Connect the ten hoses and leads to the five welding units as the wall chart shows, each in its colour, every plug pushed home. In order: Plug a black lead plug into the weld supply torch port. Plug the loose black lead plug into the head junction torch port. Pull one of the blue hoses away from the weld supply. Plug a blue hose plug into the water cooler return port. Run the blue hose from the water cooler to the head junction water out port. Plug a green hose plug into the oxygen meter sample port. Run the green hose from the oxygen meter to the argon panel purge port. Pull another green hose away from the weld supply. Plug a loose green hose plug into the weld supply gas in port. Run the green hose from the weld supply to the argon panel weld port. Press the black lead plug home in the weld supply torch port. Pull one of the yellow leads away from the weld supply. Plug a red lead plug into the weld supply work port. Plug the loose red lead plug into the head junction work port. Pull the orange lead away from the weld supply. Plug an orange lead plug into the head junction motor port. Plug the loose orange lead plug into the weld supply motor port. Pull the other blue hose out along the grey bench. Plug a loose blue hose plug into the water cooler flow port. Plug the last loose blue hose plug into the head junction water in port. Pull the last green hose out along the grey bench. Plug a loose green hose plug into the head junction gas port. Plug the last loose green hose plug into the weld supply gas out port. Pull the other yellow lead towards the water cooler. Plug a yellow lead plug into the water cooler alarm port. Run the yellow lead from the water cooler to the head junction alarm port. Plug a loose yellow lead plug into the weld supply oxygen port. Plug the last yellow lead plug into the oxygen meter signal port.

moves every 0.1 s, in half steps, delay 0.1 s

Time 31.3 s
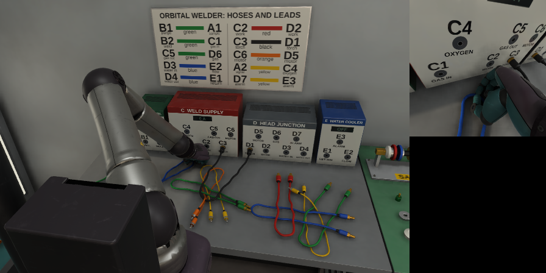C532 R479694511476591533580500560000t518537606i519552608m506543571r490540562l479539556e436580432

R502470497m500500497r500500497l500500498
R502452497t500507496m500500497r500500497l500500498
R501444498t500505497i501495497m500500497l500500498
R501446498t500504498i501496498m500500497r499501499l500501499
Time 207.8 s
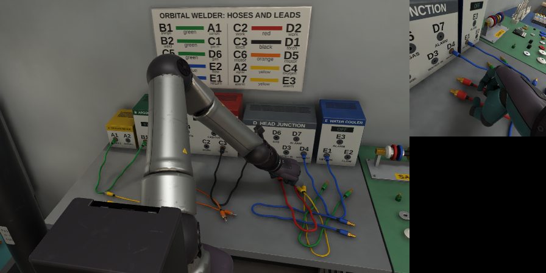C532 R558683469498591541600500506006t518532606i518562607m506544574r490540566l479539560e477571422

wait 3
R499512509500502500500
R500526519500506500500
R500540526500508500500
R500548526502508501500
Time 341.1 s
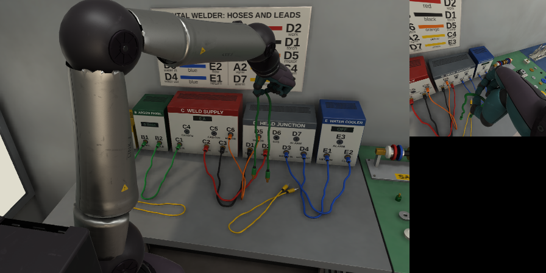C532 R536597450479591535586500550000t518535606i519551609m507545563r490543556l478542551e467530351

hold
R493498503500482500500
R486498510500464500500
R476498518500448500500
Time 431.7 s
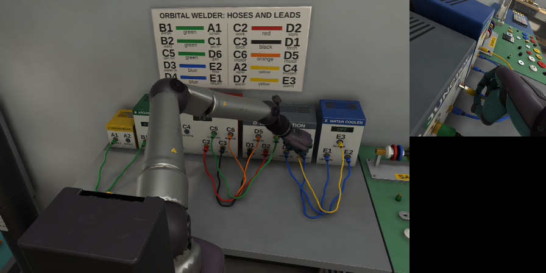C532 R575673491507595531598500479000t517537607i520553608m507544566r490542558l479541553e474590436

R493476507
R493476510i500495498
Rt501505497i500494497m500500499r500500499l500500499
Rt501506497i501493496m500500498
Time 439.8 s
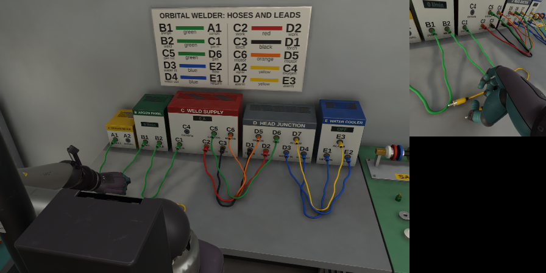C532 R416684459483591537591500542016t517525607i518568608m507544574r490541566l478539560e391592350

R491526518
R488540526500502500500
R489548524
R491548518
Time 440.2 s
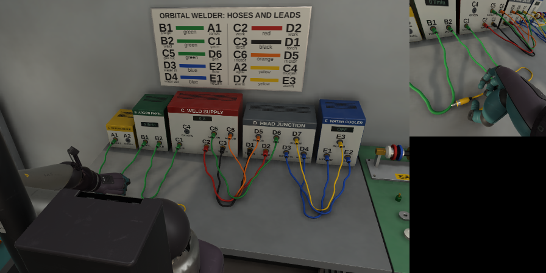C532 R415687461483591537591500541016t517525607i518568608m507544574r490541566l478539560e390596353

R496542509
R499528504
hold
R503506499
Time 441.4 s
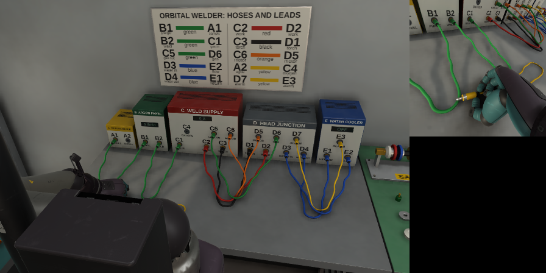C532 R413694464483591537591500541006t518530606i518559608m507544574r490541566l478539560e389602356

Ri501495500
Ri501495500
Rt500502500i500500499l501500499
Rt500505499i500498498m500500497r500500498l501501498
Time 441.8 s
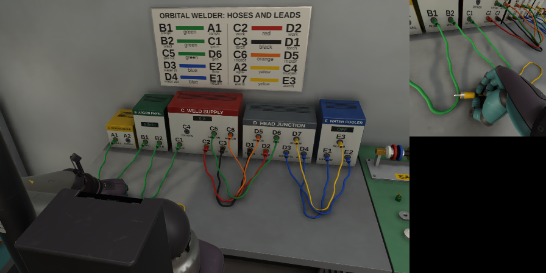C532 R414694464483591537591500541003t518530606i519554608m507544574r490541566l478539560e388602356

Rt500506499i500498498r500500497l501500497
R504498498m500500497r500500497l501500497
R503492495t500503499i501497499m500500497r500500497l501500497
R510488481t500503499m500500497r500500497
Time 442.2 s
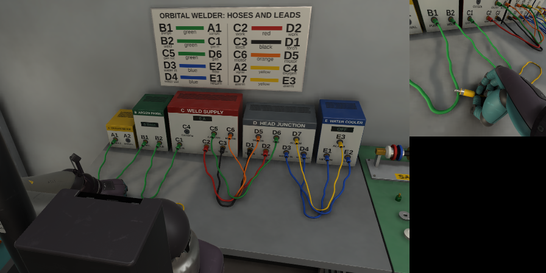C532 R413694464483591537591500541000t518535605i519553606m507544572r490541563l479539557e388602356

R516482468t500502500i500497500m500500497r500500497l500500498
R515470467t500501500i500498500m500500497r500500497l500501498
R512460474r500501498l500501499
R506464487t499502499i500498499r500501500l500501500
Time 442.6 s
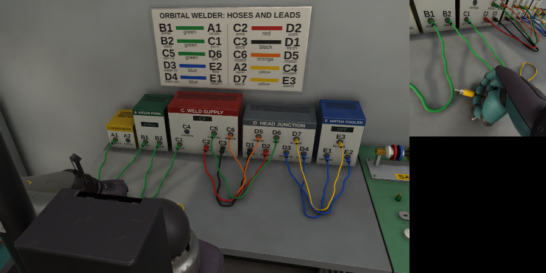C532 R415692460483591537591500541000t518535606i519552607m507544568r490540560l479540554e389599353

R504478493t500502499m500500501
Rl500500501
hold
hold
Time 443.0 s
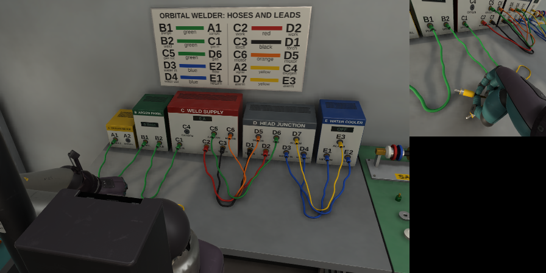C532 R416688459483591537591500541000t518535606i519552607m507544567r490541560l479540554e390595351

hold
R508472498498504503500t500503499i501497499
R518444498496508507500
R538414501492516512500m500500499l500500499
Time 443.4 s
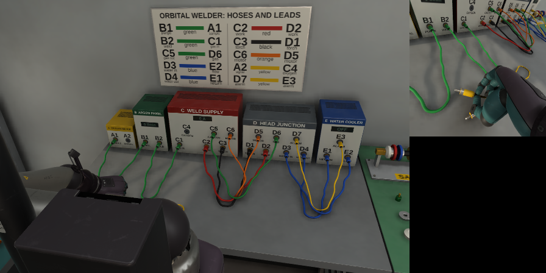C532 R416686458483591537592501540000t518535606i519552608m507544568r490541560l479540554e390595351

R554400509492522516500t500504499r499500499
R576414533491528518500i500497498e535420556
R593440559491530518500e533444591
R605470576493534514500i500496498e530472615
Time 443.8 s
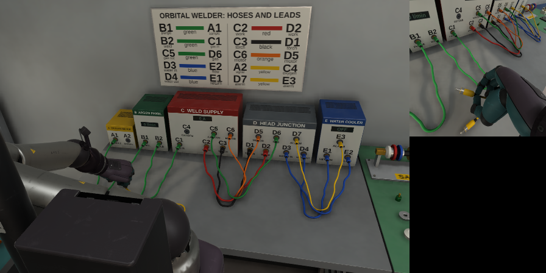C532 R425672461480591535595510528000t518536606i519552608m507544567r490541559l478540554e395580355

R609486588493534510500e528494626
R611494590495536504500
R610496591497536498500
R608498590497534491500
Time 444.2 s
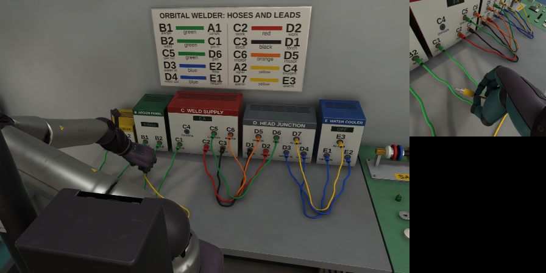C532 R442669475482592535598516509000t518536607i519552608m507544567r490541559l478540554e399578374

R608498590497534486500
R608498590497532483500
R608500590496530481500
R602504593495524482500
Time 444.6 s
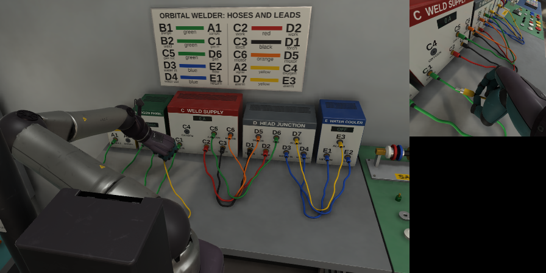C532 R459669490495593535599509490000t518536607i519552608m507544567r490541559l478540554e403587393

R589508594495520485500
R566510586t500504498m500501499
R544508572
R524504544501502498500t500505498i501495498r500501499l501501499
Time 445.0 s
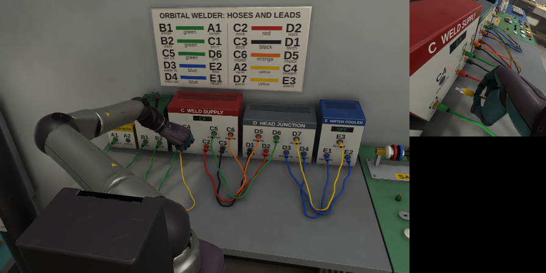C532 R473671505506594533598500480000t518536606i519552608m507544566r490541559l478540554e411598410

R512502522t500504498i501496498
hold
hold
hold
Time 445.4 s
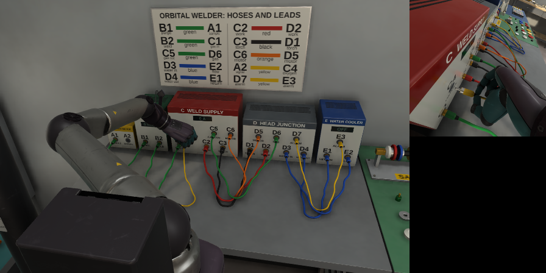C532 R475671510507594533598500479000t518536607i519551608m507545566r490542558l479541553e415601415

hold
R497492501
R495488504
R495486504
hold
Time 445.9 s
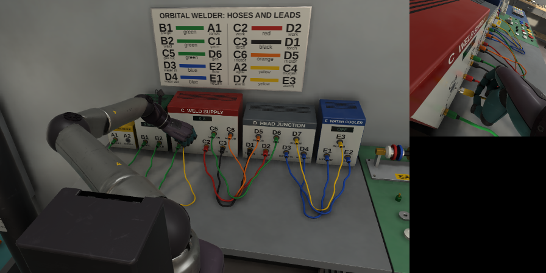C532 R474670510507594533598500480000t518536607i520551608m507545566r490542558l479541553e416601415

hold
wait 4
R501498496
hold
hold
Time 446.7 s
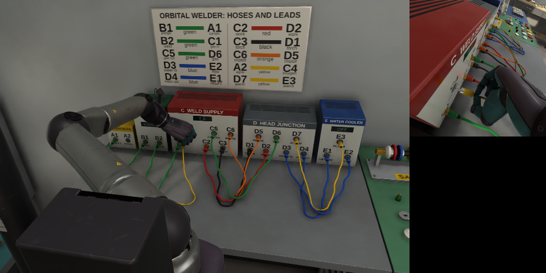C532 R474670511507594533598500479000t518536607i520551608m507545566r490542558l479541553e416600415

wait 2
R502500497
R504500498
R505502503
R504500508
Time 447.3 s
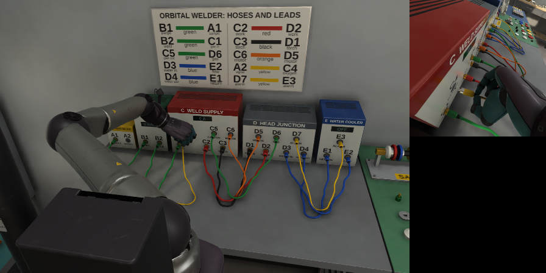C532 R474670510507594533598500480000t518536607i520551608m507545566r490542558l479541553e416600415

R501496510
R498494511
R496494509
R498494511
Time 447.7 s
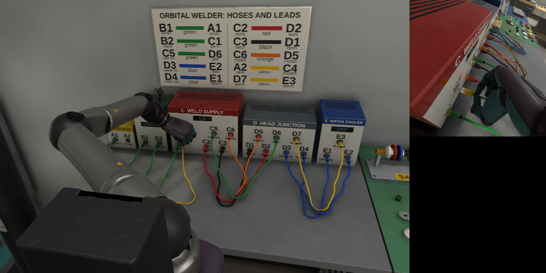C532 R474670512507594533598500479000t517536607i520551608m507545566r490542558l479541553e417601416

R499494509t501505498i501495497
Rm500500499r500500499
Rt501506497i501494496m500500498l500500499
Rt501507497i501493496r500501498
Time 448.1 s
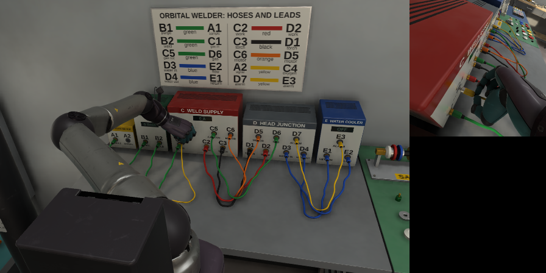C532 R474669513507594533598500479000t517536606i520552608m507545565r490542558l479541552e417601417

Rt501508496i501492495
Rm500500499
Rt501510495i500491493
R499498504t502514492i502487490
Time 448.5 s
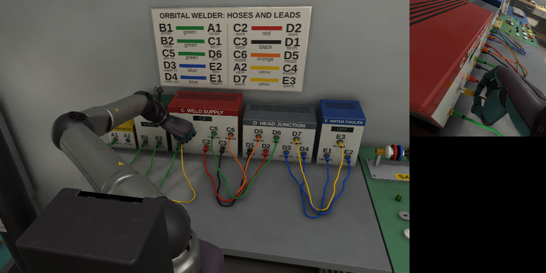C532 R474669513507594533598500479000t517536606i519551608m507545563r490543556l478541552e418601417

R498498506t503515492i503486490
hold
R499496509l500501499
R501496510
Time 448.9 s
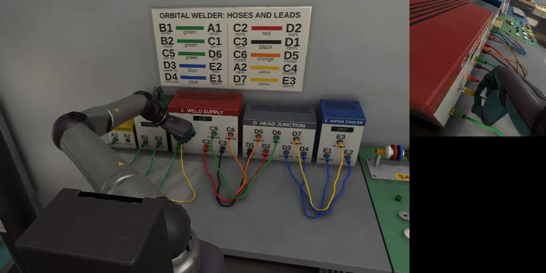C532 R473669514507594533598500479000t517537606i519552608m507545563r490543556l478541552e418601417

R501496513
R502496516
R503496517
hold
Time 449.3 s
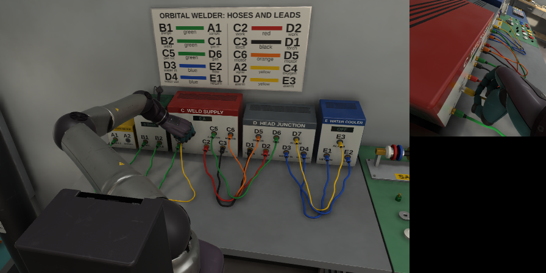C532 R473669515507594533598500479000t517537606i519552609m507545563r490543556l478542551e418602417

hold
R503498502
R503500495
R503500492
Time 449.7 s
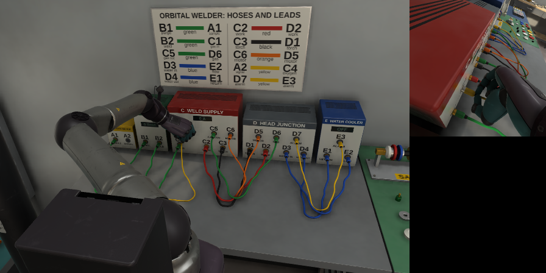C532 R473669515507594533598500479000t517537606i519552609m507545563r490543556l478542551e419602418

R502500489
hold
Rt502511494i503489492m500501499r500500499
Ri503488492
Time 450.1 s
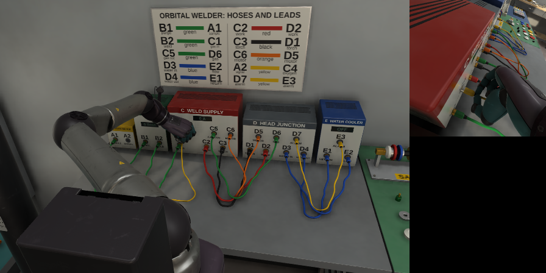C532 R474669514507594533598500480000t517537606i519551609m507545563r490543556l478542551e418601417

Rt502513493i503487491
Rt502515491i503486489
hold
Ri503486490
R502498497t502510494i502491493m499499503r500499502l501499502
R501498498t501501499i500502497m499499506r500498506l501497504
Rt500495500i499510499m500498509r500497507l500499505
Rt500494501i499511500m500499505r500499507l501498507
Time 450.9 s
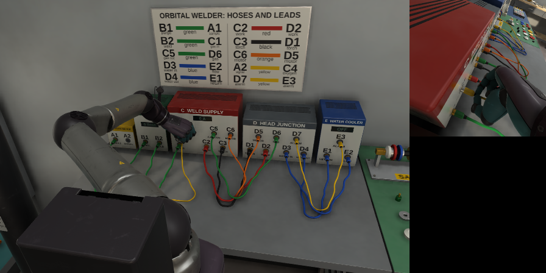C532 R474669514507594533598500480000t518537606i519552608m506544565r490542558l479541553e418601417

Rt500494501i499509501m500500502l500499505
R503498499i500503500m500500502r500500502l501499503
Rt500499500m500500504r500500501l500500501
Ri500499500r500500501
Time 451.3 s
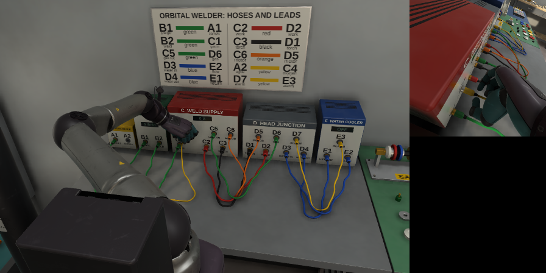C532 R474669514507594533598500480007t518531607i518563608m506544571r490540565l479539559e418602417

R502494497
R499472494
R493452486e488482485
R470448454
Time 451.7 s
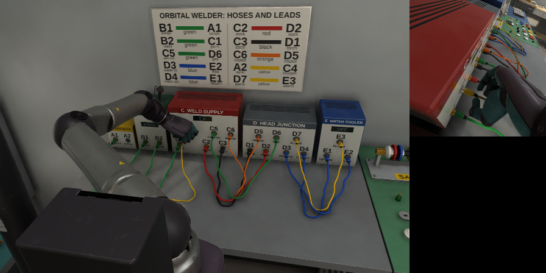C532 R474668514507594533598500480007t518531607i518563608m506543574r490540566l479539560e418601417

R446460422
R439476410
R446486419
R467494445
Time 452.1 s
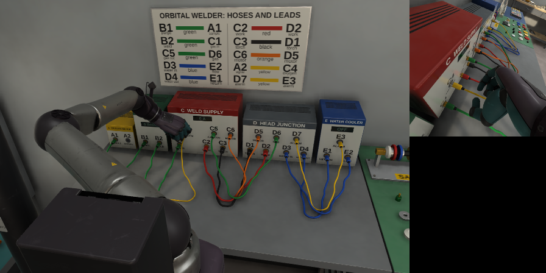C532 R467662505507594533598500480007t518531607i518562608m506543574r490540566l479539560e411595408

hold
hold
hold
hold
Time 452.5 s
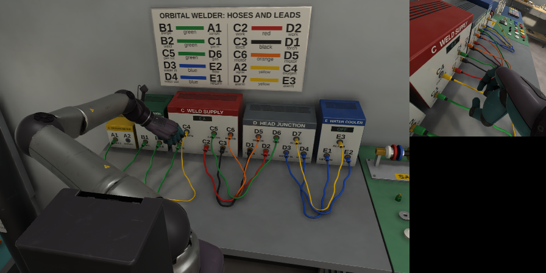C532 R463661499507594533598500480007t518531607i518562608m506543574r490540566l479539560e406594402

B500501500
B499506500
B499515500
B498526500
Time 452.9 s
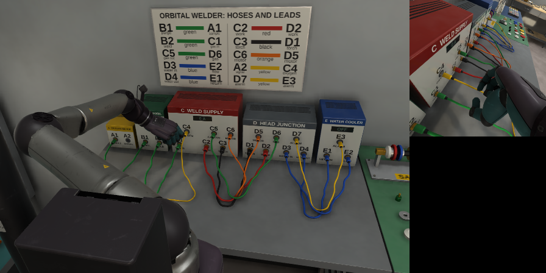C532 R462661499507594533598500479007t518531607i518562608m506543574r490540566l479539560e405593402

B497537500
B497545500
B497551500
B496556500
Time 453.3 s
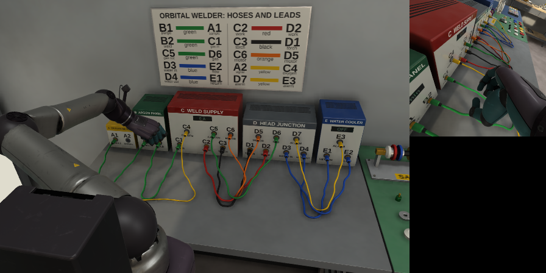C532 R444661501507594533598500480007t518531607i518562608m506543574r490540566l479539560e391594404

B496559500
B496560500
B496558500
B496555500
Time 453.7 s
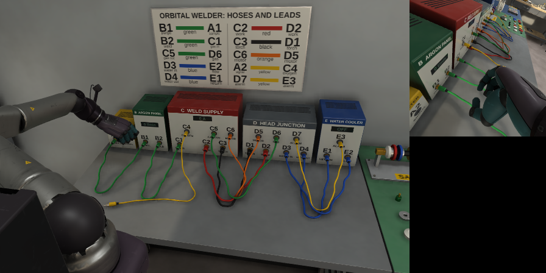C532 R418661505507594533598500480007t518531607i518562608m506543574r490540566l479539560e365594408

B496550501
B497543501
B498534500
B498525500
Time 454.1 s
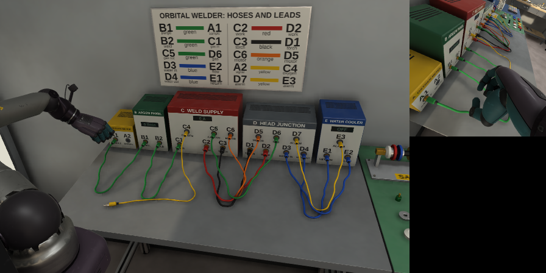C532 R397661508507594533598500480007t518531607i518562608m506543574r490540566l479539560e343593411

B499514500
R502498497500500500500
hold
hold
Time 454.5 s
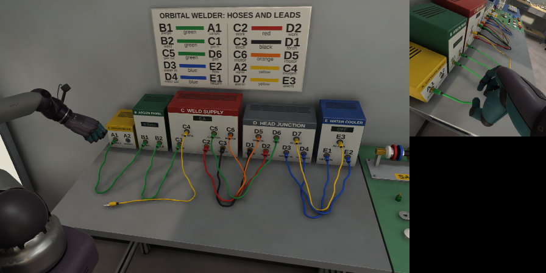C532 R392661509507594533598500480007t518531607i518562608m506543574r490540566l479539560e336593412

hold
hold
hold
hold
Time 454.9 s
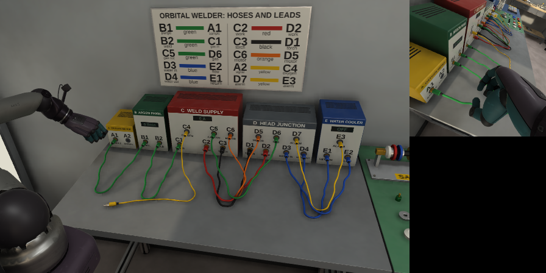C532 R392661509507594533598500480007t518531607i518562608m506543574r490540566l479539560e336594412

R513522494501486496500
R527546489500468493500t500501499
R541568470502446487500
R553570451504430483500t500501500
R557556427507418483500
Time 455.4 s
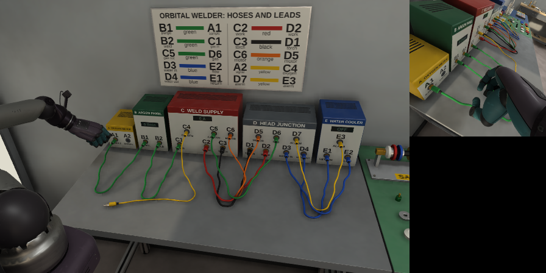C532 R395667508505594534600497493006t518531606i518562608m506543574r490540566l479539560e335594410

R558536411509412482500
R553516401510410485500
R548506398510408488500e646330536
R541498400507406493500e691342556
